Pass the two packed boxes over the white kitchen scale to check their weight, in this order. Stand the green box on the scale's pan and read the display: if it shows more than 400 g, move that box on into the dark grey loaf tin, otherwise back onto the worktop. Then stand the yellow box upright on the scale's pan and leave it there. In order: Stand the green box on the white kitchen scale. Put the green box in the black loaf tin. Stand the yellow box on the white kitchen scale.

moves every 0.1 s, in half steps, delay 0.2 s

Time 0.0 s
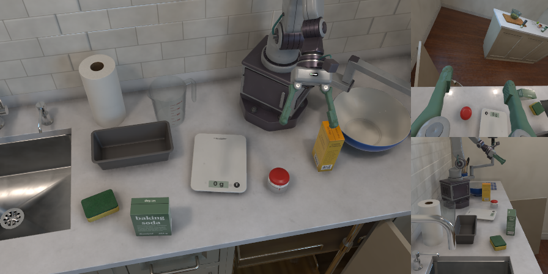C552 R564686408493556418400495505100

hold
R491506496503498507500
R477512492505498517500
R462520487509496530500
R446530482513494541500
R435534480517492548500
R429538478523490553500
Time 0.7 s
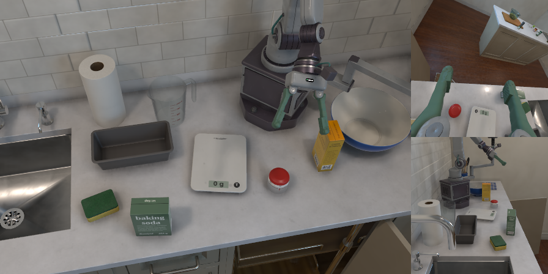C552 R558690406486559420402479502100

R426538480524490553500
R426538480527490552500
R426538480529492552500
R426538482533490551500
R428538484536490547500
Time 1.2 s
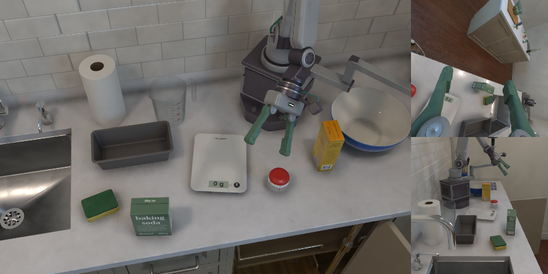C552 R538700400463563432424437484100

R428538482538490546500
R430538483540490544500
R430538485543490541500
R427538486546490537500
R427538486548490536500
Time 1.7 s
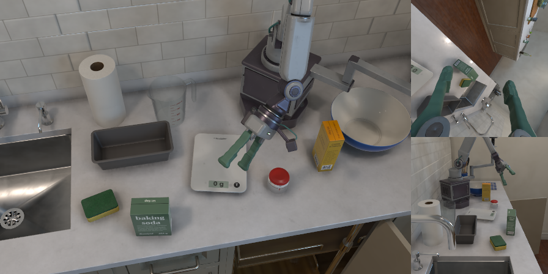C552 R519710395441563450458423453100

R429538487549488534500
R429540487551488530500
R427540486554490528500
R429540489554490525500
R429544489555488523500
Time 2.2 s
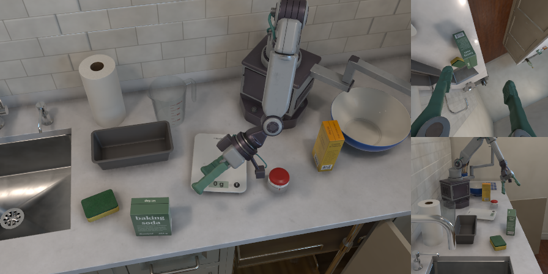C552 R499721392425561473485445418100

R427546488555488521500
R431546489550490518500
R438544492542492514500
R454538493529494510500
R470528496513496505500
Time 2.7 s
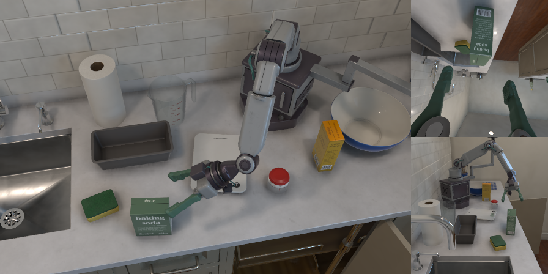C552 R480734389416554495500490401100

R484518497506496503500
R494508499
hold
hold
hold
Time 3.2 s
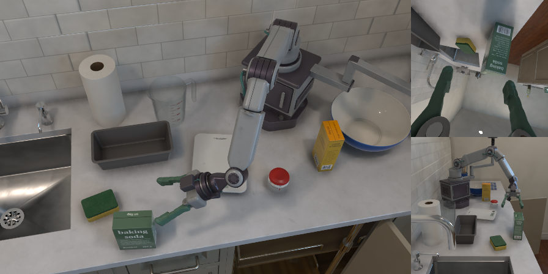C552 R474739389414551498502501400100

R490500490
R479502482
R468506476498498500500
R463508469498496500500
R457514467500496500500
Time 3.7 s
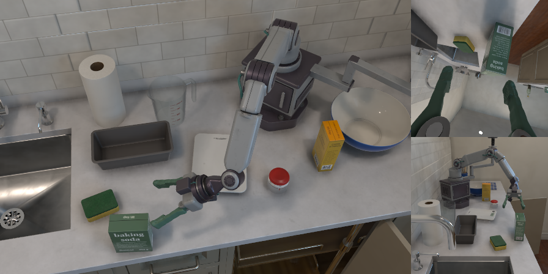C552 R471740386414551498502500400100

R457520469498496500500
R458530476
R461538482500498500500
R465544489
R471544492
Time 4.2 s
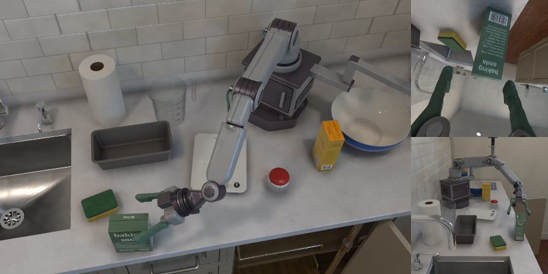C552 R460745379415552496505499400100

R476536496
R482526499500500502460
R490518500500500502460
R496512501500498500460
R498504500500498500460
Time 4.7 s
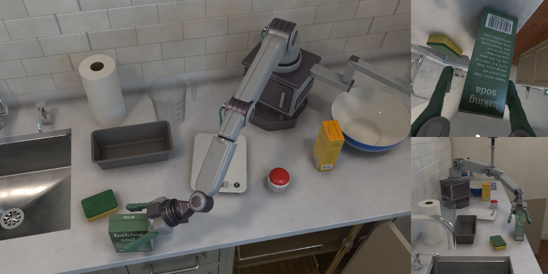C552 R453755378414551496505500400093

R498500500500500500460
R500502500500502500460
R500500502500500500490
R500500500500500500490
R500500500500500500490
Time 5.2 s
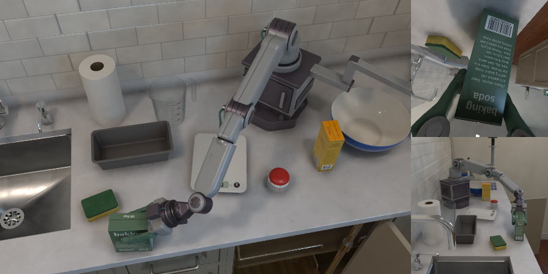C552 R453756378414551496505500400049

hold
hold
hold
R500486502
R502472502500502500500
R509462508
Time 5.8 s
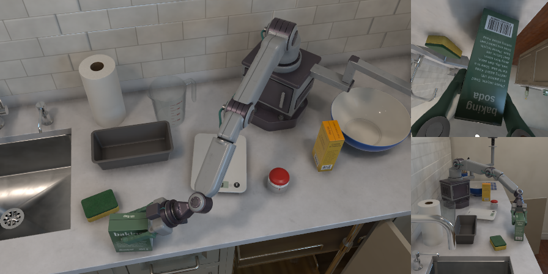C552 R453756378414551495505500400049

R520462514500504500500
R526466523500506500500
R533474531500508500500
R538480536500506500500
R541482540502506500500
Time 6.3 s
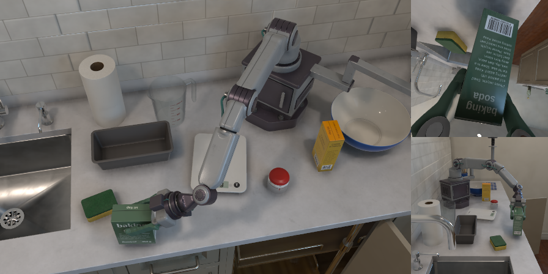C552 R456748381414552498503500400049

R544486547502506500500
R550488550500506500500
R551492554500508500500
R554492557
R558494562500506500500
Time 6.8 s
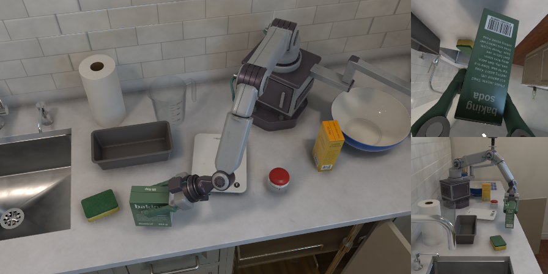C552 R468744392414552502498500400049

R561494566500506500500
R562494569
R564494571502504500500
R567494576
R567494578500504500500
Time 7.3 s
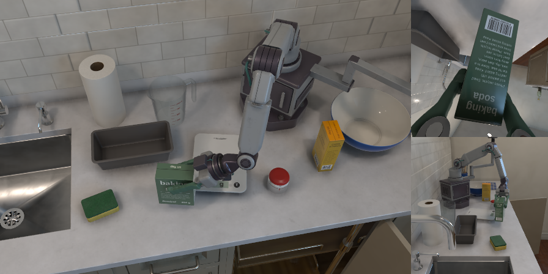C552 R484743409414552505494500400049

R566494580
R566496580502504500500
R568496582
R564498579
R558500572
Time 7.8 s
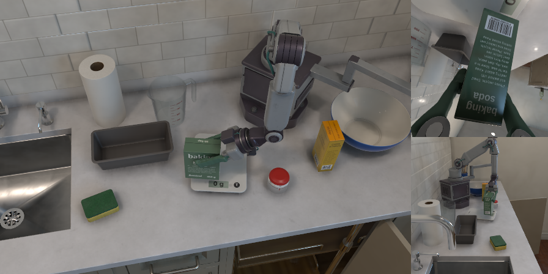C552 R502741430415552506493500400049

R546504560
R531510542
R518512526
R508508512
R503502505
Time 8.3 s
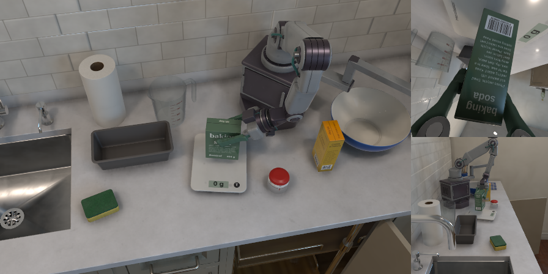C552 R516742447415552506492500400049

hold
hold
R500514500
R500530498
R502532498
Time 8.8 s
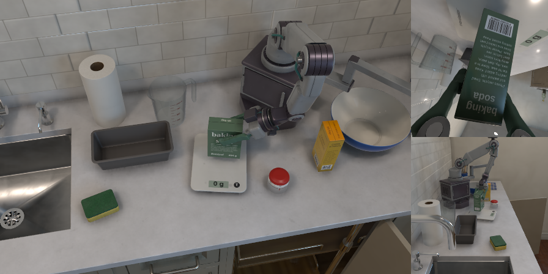C552 R517744448415552507492500400049

R502528498
R500520500
R500510500
hold
R502502500
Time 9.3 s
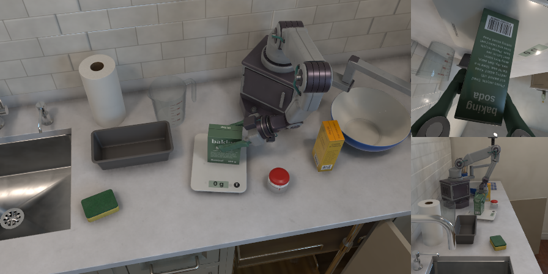C552 R517751448415551507492500400049

hold
hold
R500502500500500500540
R500502500500500500540
R500502500498500500540
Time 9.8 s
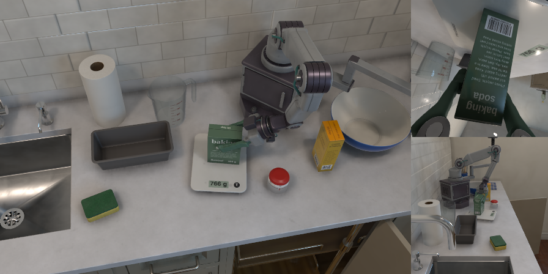C552 R517751448415551507492500400049

R500500500498500500539
hold
hold
hold
hold
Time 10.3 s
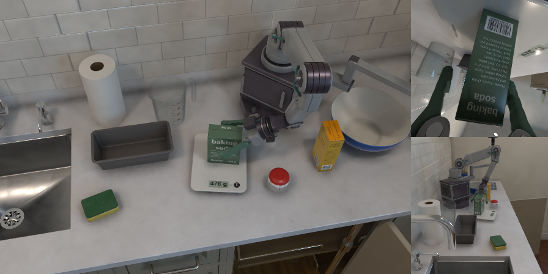C552 R517752448415552507492500400100

hold
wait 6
R500500500500500500460
R500502500500500500460
R500502500500500500460
R500500500500500500460
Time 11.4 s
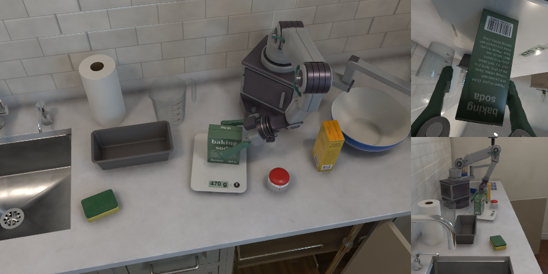C552 R517752448415552507492500400100

R500500500500500500460
R500500500500500500460
R500500500500500500490
R500500500500500500490
R500500500500500500490
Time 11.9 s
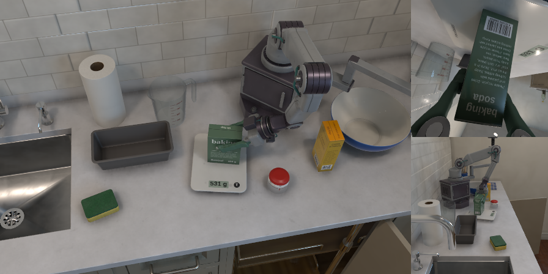C552 R517752448415552507492500400049

hold
hold
hold
R500486500
R494472499
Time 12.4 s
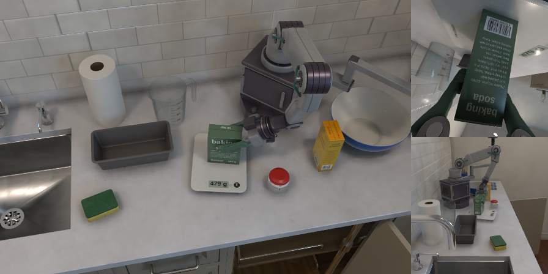C552 R517752448415552507492500400049

R478452498
R460438495
R436436496500498502500
R417444497500496502500
R410454501500494502500
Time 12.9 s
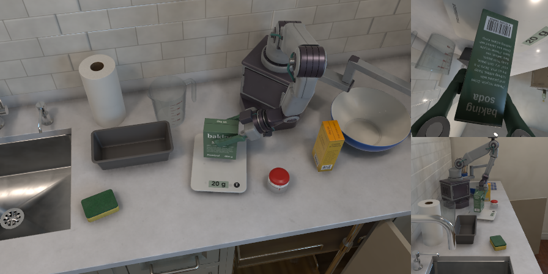C552 R512743448415552507492500400049

R410464503500494502500
R409476507500492500500
R408484511500492500500
R406490513500490502500
R404494512500488502500
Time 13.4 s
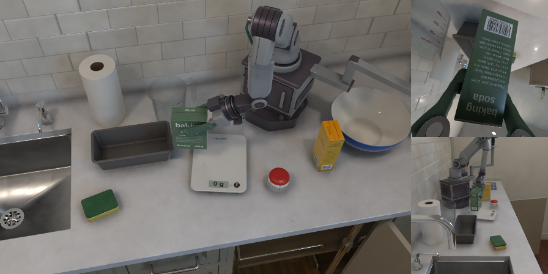C552 R488732448415552503497500400049

R402498514500488500500
R403502516500488500500
R412504516500488500500
R426508515500488500500
R449514509
